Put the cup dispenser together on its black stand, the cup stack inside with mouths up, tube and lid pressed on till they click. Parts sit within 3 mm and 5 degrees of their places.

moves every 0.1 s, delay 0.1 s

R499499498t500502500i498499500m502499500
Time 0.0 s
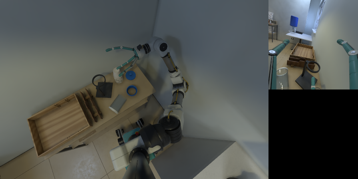C569 R467655347411516457461523589175t500404700i583548700m417548700e583698326

Rt500504499i494496500m503498499
Rt500504499i477487506m504498499
Rt500507500i476486506m505497500
Rt500509501i476486505m508496501
Ri476486502
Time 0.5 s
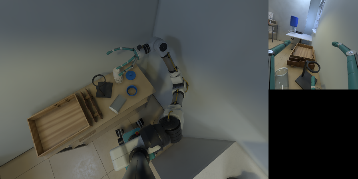C569 R467655346411516457461523589152t500411699i560534705m423545699e583698326

Rt500504500i476486500m504498500
Ri476486499
Ri477487497
Ri477487495
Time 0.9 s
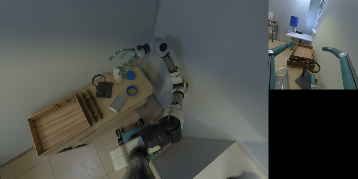C569 R467655346411516457461523589120t500417699i530517706m428542700e583698326

Ri477487494
Ri478487492
Ri479488491
Ri479488489
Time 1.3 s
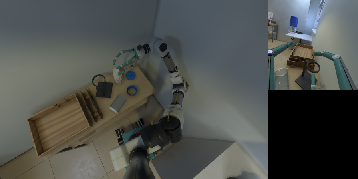C569 R467655346411516457461523589098t500417699i501500697m428542700e583698326

Ri480489488
Ri481489487
Ri487492488
R499498497i492495490
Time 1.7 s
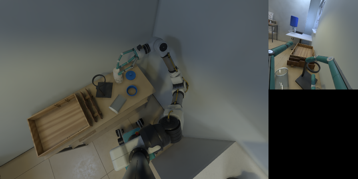C569 R467655346411516457461523589117t500417699i475486682m428542700e583698326

Ri495497492
Ri496498492
R499498498i496498492
Ri497498492
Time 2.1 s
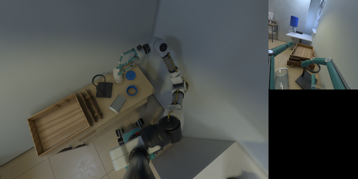C569 R467655346411516457461523589122t500417699i469482672m428542700e583698326

Ri497498492
Ri497499492 B500501500
Ri498499492 B498510504
Ri498499492 B496525510
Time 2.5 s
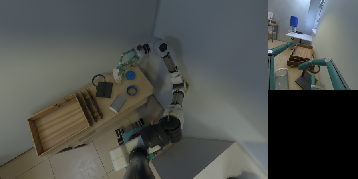C569 R467655346411516457461523589125t500417699i464479660m428542700e581698325

Ri498499492 B493540515
Ri499499492 B492547518
Ri499499492 B492543517
Ri499499492 B495530512
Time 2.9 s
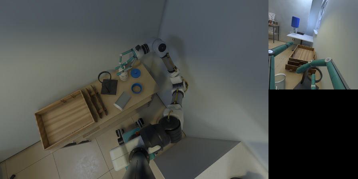C570 R464655344411516456461524589127t500417699i462478650m428542700e578698325

Ri499500492 B498513505
Ri500500492 B498506500
Ri500500492 B497512498
Ri500500492 B496526497
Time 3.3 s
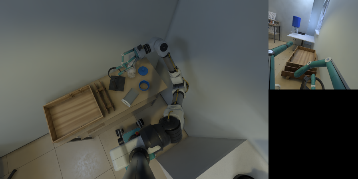C569 R469655347411516457461524589128t500417699i461478638m428542700e585698325

Ri500500492 B495540496
Ri501500492 B493551495
Ri501501492 B491559495
Ri501501493 B490563494
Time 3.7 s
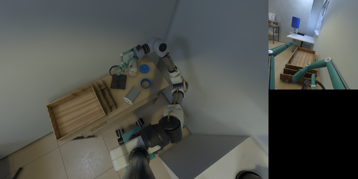C570 R464654345411516456461524589127t500417699i462478627m428542700e576698323

B489566493
Ri500500499 B489568493
B489570493
B490570493
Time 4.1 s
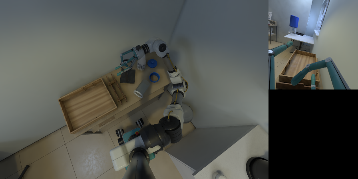C569 R465654345411516457461523589127t500417699i462478622m428542700e581698326

B490568493
B490564494
B491558495
B492551495
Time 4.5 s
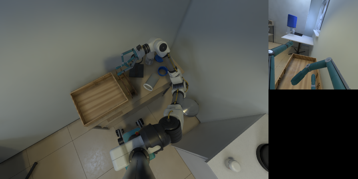C569 R467654346411516457461523589127t500417699i462478622m428542700e581698325

B494542496
B495532497
B497521498
B498510499
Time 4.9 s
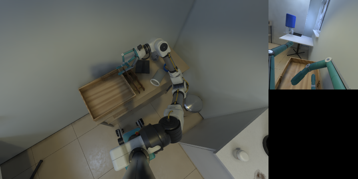C569 R469655347411516457461524589127t500417699i462478622m428542700e585698326

hold
hold
hold
hold
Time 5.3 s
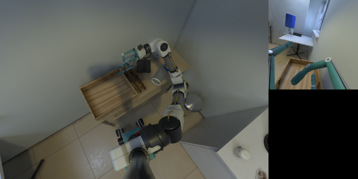C569 R468655347411516457461524589127t500417699i462478622m428542700e585698326

hold
hold
hold
hold
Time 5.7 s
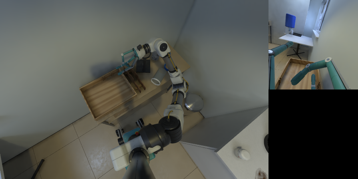C569 R467654346411516457461523589127t500417699i462478622m428542700e583698326

hold
R512504508500500499500
R526510518499501497500
R545517530498503490500
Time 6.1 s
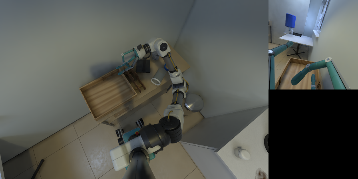C569 R470656349411517457461524589127t500417699i462478622m428542700e585698325

R557521537497506482500
R564523540496508476500
R567525541495510474500
R568526539495512473500
